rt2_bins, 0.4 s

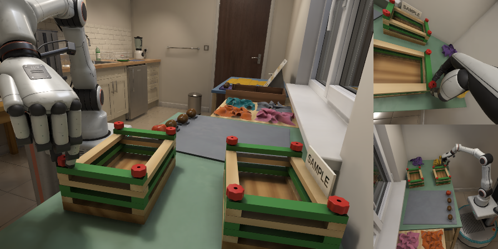R 370 -545 129, 1 0 -100, 87 -50 0, 10, tips 14 43 177, 24 85 179, 9 63 99, -14 59 87, -31 58 79. Base. Camera 689 -908 347, -18 93 -32, 98 20 4

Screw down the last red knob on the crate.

0 128 128 128 128 128 128 228 127 115 130 126 141 131 128 128 128 128 128 128 128 128 128 128 128 128
